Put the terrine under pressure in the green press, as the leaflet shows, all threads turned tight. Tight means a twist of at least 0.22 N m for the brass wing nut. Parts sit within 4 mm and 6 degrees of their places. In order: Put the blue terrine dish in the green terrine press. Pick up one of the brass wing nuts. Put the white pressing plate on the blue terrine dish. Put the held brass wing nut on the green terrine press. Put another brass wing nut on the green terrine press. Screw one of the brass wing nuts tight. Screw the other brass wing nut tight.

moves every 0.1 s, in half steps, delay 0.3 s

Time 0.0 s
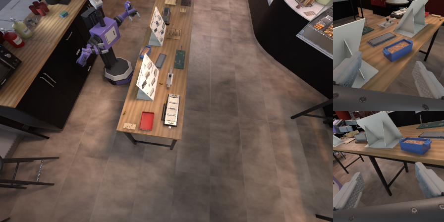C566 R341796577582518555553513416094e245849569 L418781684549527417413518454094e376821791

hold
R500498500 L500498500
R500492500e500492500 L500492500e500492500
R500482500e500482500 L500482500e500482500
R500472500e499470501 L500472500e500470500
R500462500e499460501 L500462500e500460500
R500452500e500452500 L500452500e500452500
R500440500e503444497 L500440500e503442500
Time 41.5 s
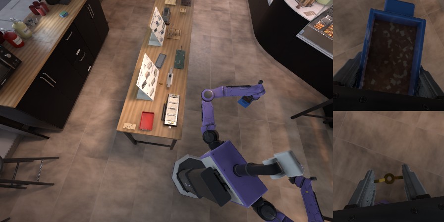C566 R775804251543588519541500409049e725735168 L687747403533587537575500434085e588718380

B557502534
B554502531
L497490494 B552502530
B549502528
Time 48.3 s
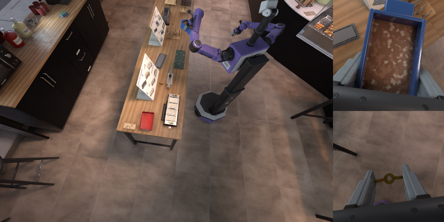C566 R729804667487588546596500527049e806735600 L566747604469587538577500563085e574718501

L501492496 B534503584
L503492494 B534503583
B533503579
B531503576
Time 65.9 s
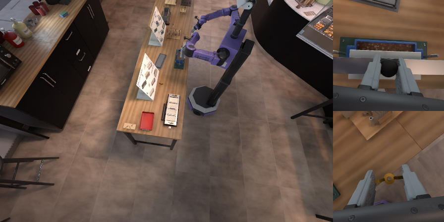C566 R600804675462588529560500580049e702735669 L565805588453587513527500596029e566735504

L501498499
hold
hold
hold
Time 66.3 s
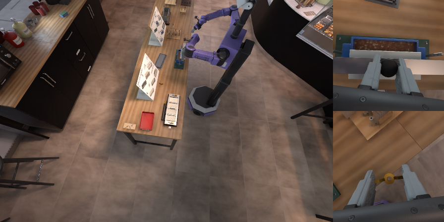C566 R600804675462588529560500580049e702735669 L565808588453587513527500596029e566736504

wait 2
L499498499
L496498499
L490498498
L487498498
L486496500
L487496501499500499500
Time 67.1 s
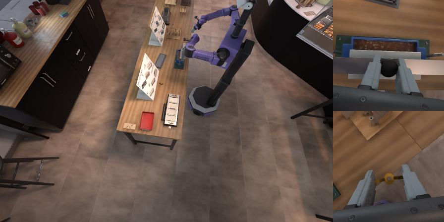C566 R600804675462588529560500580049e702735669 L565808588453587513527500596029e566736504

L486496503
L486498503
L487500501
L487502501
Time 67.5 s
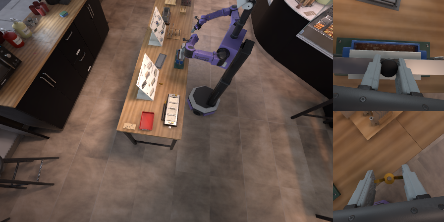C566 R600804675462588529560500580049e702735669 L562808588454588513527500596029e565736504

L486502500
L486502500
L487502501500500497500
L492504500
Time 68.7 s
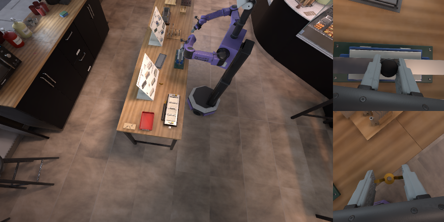C566 R600804675462588529560500580049e702735669 L558812589455588512527500596029e565739503

L501512499
L501512499
L501512499
L500510500
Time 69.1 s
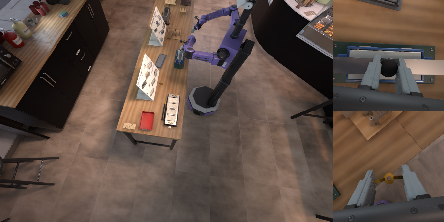C566 R600804675462588529560500580049e702735669 L558814589455588512527500596029e565740504

hold
hold
L500498500
hold
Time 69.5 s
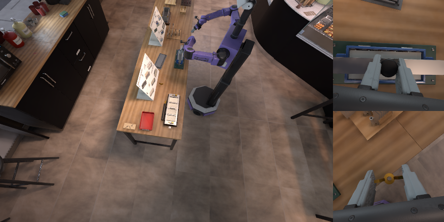C566 R600804675462588529560500580049e702735669 L558816589455588513527500596029e565741504

hold
hold
hold
hold
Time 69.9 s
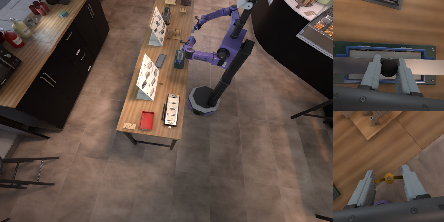C566 R600804675462588529560500580049e702735669 L558816589455588513527500596029e565741504

L500500500500500500526
hold
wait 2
L501500499
hold
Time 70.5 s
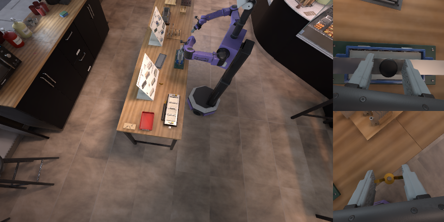C566 R600804675462588529560500580049e702735669 L558816589455588513527500596055e565741504

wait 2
L513474496500500500513
L524446490500498500500
L524414473503490497500
L509400455507480496500
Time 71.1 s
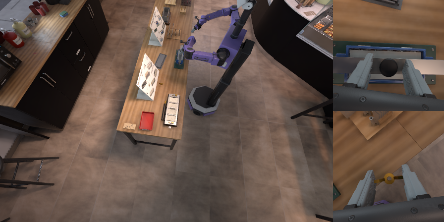C566 R600804675462588529560500580049e702735669 L558816589455588513527500596056e565741504

L467418435514464492500
L423452418519450490500
L385488411523440489500
L365512405524436490500
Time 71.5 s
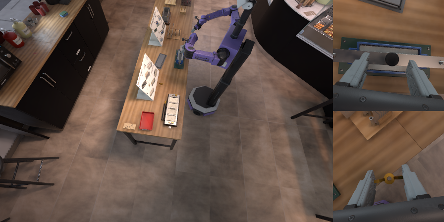C566 R600804675462588528560500580049e702735669 L561803584455589512521497598068e565735500

L361522401523434495500
L364526392518432496500
L371522380511430500500
L380518368507428502500
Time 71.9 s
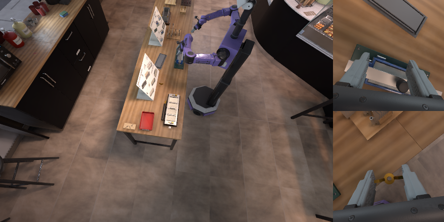C566 R600804674462588529560500580049e702735669 L543800571457590509489485598068e564735485

L394514354499426501500
L409512346492424500500
L423508338484424496500
L436506334482424493500
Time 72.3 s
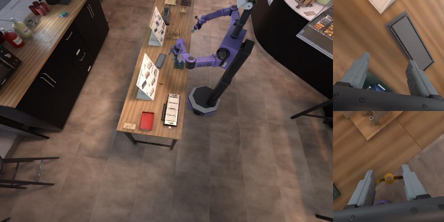C566 R600804675462588529560500580049e702735669 L523804552456590499453478585068e565739473

L446508330478424488500e504498484
L454518333478424486500e503506492
L461542345479432484500
L469562368483440486500
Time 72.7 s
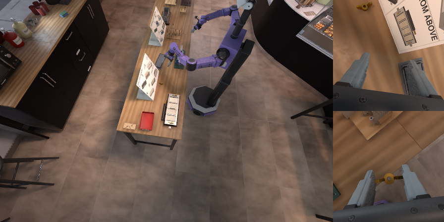C566 R600804675462588529560500580049e702735669 L509806523466590472418487556068e567738466

L480572408487460490500
L491570448493476493500
L496548479
hold
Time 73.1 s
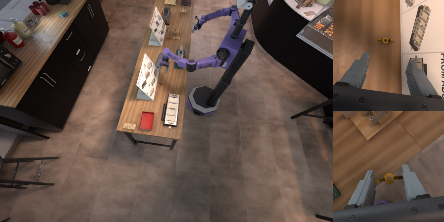C566 R600804674462588529560500580049e702735669 L503814500487588455403498525068e567741468

L500508500
hold
hold
hold
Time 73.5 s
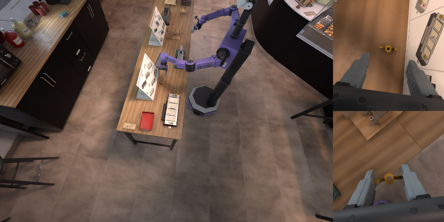C566 R600804675462588529560500580049e702735669 L503820498490588453402500521068e566744469

hold
L496524487499498501500
L495546474499496501500
L492566463500494500500
L489572460500494500500
L491570462
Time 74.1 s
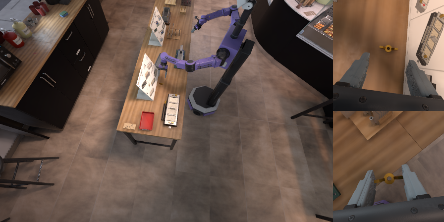C566 R600804675462588529560500580049e702735669 L502821497490588453402500520068e566746470

L493566465
L495558469
L495552472
L496536479501500501500
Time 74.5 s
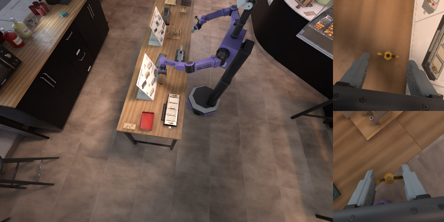C566 R600804674462588529560500580049e702735669 L501833491492588452402500518068e567751471

hold
hold
hold
hold
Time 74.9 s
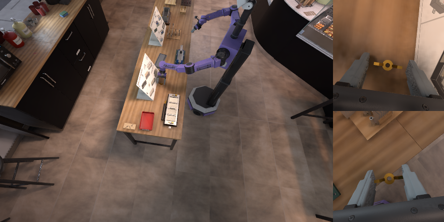C566 R600804675462588529560500580049e702735669 L500840487492588452402500517068e567755472

L500500500500500500460
L500500500500500500460
L500500500500500500460
L500500500500500500490
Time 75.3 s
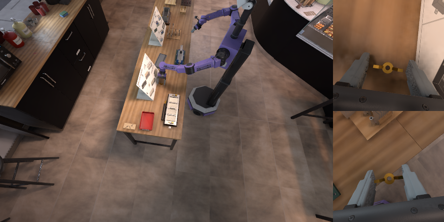C566 R600804675462588529560500580049e702735669 L500841486491588453402500517068e568755471

L500500500500500500490
L500500500500500500490
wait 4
R488500476500494500500 L500472500
R472500452500486500500 L501440501
R453498417500478500500 L500400503
R440498396500472500500 L503378509500500500500
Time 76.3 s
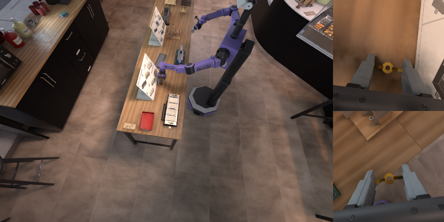C566 R600804674462588529560500580049e702735669 L500841486491588453402500517049e568755471

R434496380500468500500 L507366521501504501500
R432494376500466500500 L511368543504510504500
R429490376499464501500 L520384572508516506500
R429486376499464501500 L527406599510522507500
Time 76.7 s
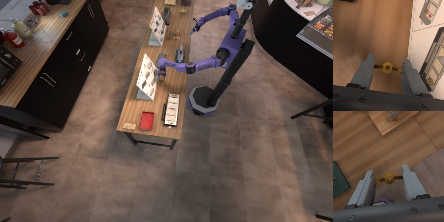C566 R593804662459588524550500587049e695733669 L500826487490588453402499518049e568748467

R428482377499464501500 L532436622514528509500e499482501
R429482379500466500500 L537462635515530510500
R432496385500468500500e408502469 L544482639515534510500
R438514393499470501500e416512468 L551490641514534509500
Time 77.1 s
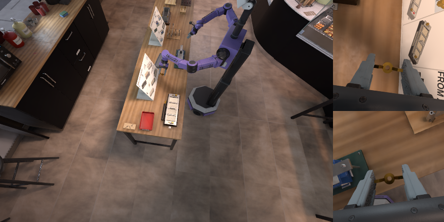C566 R580802640455588515530500595049e677730667 L504807501482590459404493528049e568738463

R454534422499478501500e437524475 L562494635511534506500
R472544452499486501500 L575492631508532503500
R489536480 L589492620503532500500
L599488610499530499500
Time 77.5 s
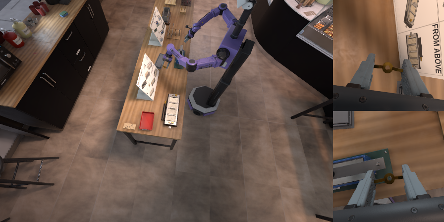C566 R571803624453588508515500599049e666729663 L510805520472591470411487543049e567738465

L611486596492530497500
L618484586487528496500
L624486575483526494500
L626490569480526494500
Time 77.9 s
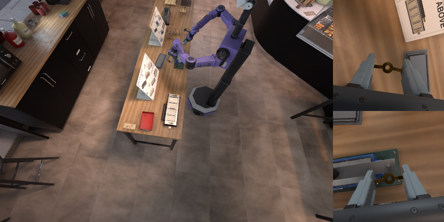C566 R568808620453588505511500599049e661733661 L526803542466591476421486559049e565737474

L625502565479524495500
L617518559480522497500
L589534545484518498500
L558546528
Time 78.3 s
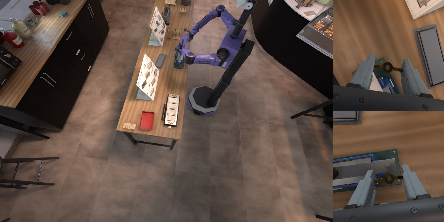C566 R568808620453588505511500599049e661733661 L543801552465590473429493570049e564734483

L528538512496506499500
hold
hold
hold
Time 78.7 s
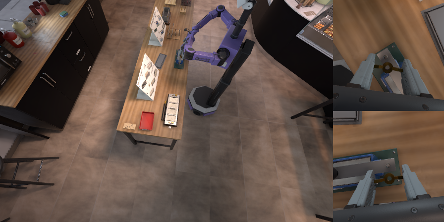C566 R568808620453588505511500599049e661733661 L557806559463588469436500577049e564734496

hold
hold
hold
R499500499
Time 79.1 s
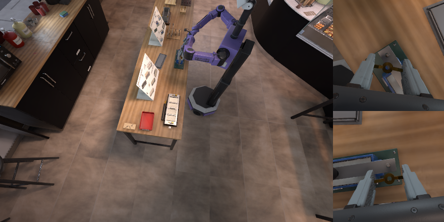C566 R568808620453588505511500599049e661733661 L558808559463588469436500577049e564736497

R497500500
hold
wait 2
R486502500 L492500491
R473502501 L480502483
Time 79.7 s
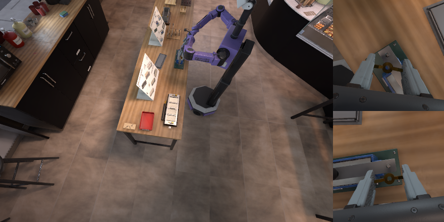C566 R568808620453588505511500599049e661733661 L558808559463588469436500577049e564736497

R465506501 L475504477501500501500
R465508501 L473508476
R476514501 L482512481
R487518501 L489518489
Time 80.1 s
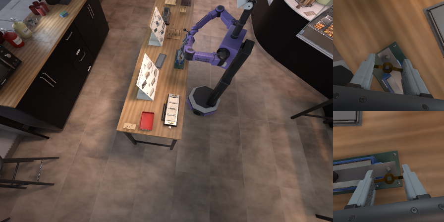C566 R565808621453588505511500599049e658733660 L556808557463588469436500577049e564736495

R496520501 L496520496
R500520500 L500520500
R500518500 L500518500
R500516500 L500516500
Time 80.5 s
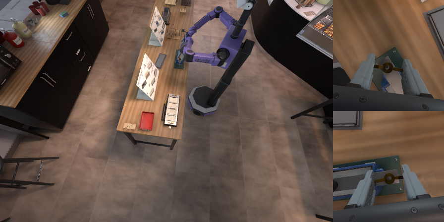C566 R562811621453588505511500599049e656735658 L553810555463588470436499577049e564737492

L500512500
R500506500
hold
hold
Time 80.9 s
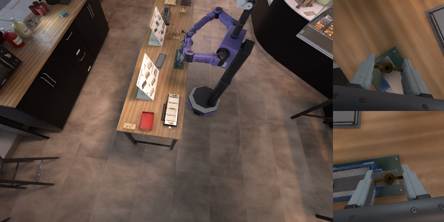C566 R562814621453588505511500599049e655736658 L553814555462588470436499577049e564739493

R500502500500516500500 L501502501500516500500
R501502501500530500500 L500502503500532500500
R500502503500544500500 L500502503500546500500
R500502503500550500500 L499502504500550500500
R500502503500552500500 L499502504500552500500
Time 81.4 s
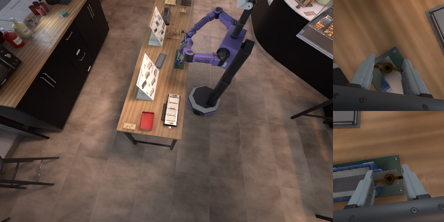C566 R562814621453588506513500599049e655736658 L553814555462588470437499578049e564739492

R501502501500552500500 L499502504500552500500
R501502501500552500500 L500502503501552499500
R503502503500552500500 L501502504500552500500
R503502503500552500500 L501502504500552500500
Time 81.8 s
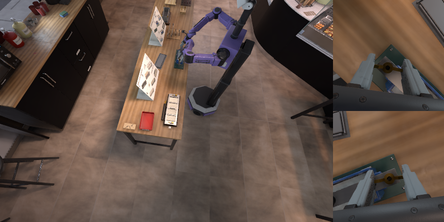C566 R562814621456588519540500592049e650736654 L553814555455587482462499593049e564738487

R503502503500552500500 L501502504500552500500
R503502503500552500500 L501502504501552499500
R503502503499552501500 L501502504501552499500
R504502501500552500500 L501502504500552500500
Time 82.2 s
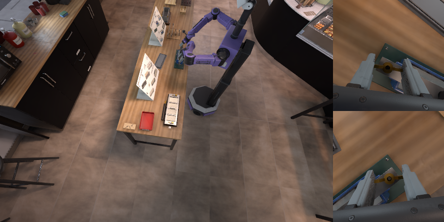C566 R562814622462588530562500579049e646735651 L553814556452587494486499599049e564737482

R504502501500552500500 L501502504500552500500
R504502501500552500500 L501502504500552500500
R503502500500552500500 L503502503500552500500
R503502500500552500500 L503502503500552500500
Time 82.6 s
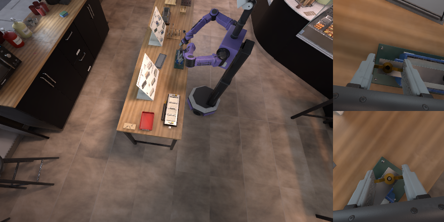C566 R562814622472588539581500558049e641735646 L553814557452588508514499599049e565737475

R503502500499552501500 L504502504501552499500
R503502500499552501500 L504502504501552499500
R503502500499552501500 L504502504501552499500
R504502499500552500500 L504502504500552500500
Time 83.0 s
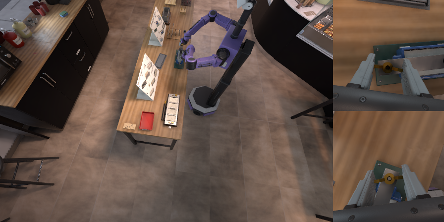C566 R563814623484588545594500533049e637736641 L553814557456587521542499591049e567737468

R504502499499548501500 L504502504500550500500
R503502500499536501500 L503502503500536500500
R501502499
hold
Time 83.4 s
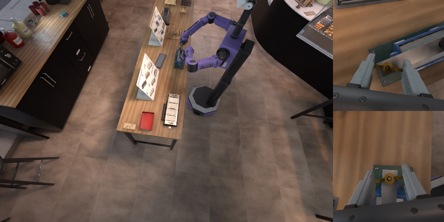C566 R564814623500588548600500501049e632738635 L553814558465587534568499573049e569737460

hold
hold
R500500500500500500500 L500500500
hold
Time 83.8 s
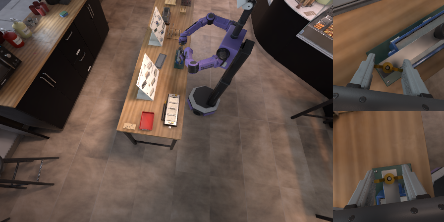C566 R564814623505588548599500489049e631738633 L554814558469587537577499564049e570736459

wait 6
R500500500500500500511 L500500500500500500511
hold
hold
hold
hold
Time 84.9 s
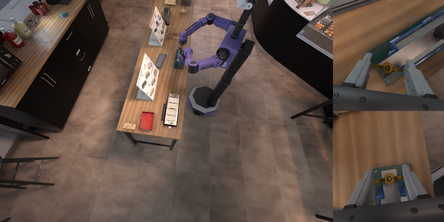C566 R564814623505588548599500489060e631738633 L554814558469587538577499564060e570736458

hold
R500502497486500503500 L501502499489500491500
R500506494472500502500 L503506497479500481500
R501506499459500504500 L503508500469500474500
R500508506455500505500 L500508506466500471500
R501506513455500505500 L497506508465502470500
R501506513456500507500 L493504510465502470500
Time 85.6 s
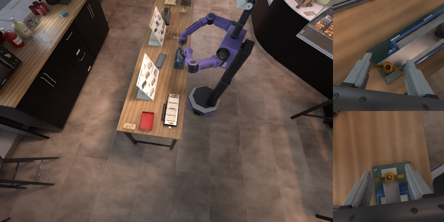C566 R564814622505591540599500489060e634740637 L554814557474591532577499564060e569735462

R503504514455500505500 L493504510465500470500
R501504516458500505500 L490502510466500471500
R490500521467500504500 L480498505475500480500
R477496522 L472494500
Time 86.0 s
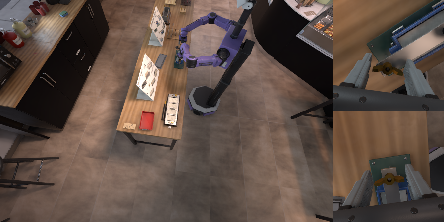C566 R564815623502599517599500489060e640744645 L553816559490599513577499564060e565732474

R476494507 L479494490
R485494484 L497496480
R492496463500496500500 L519498468500496500500
R495496452501492501500 L533498462500492500500
